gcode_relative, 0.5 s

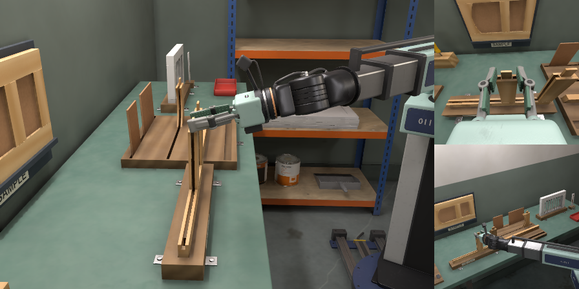R 731 -434 177, 49 -83 -25, -86 -51 0, 39. Base. Camera 1361 23 441, -78 -50 -38, -54 84 0

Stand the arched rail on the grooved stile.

G91 G1 X-33.6 Y-1.9 Z37.1 A5.3 B-0.9 C-5.1 S39.1
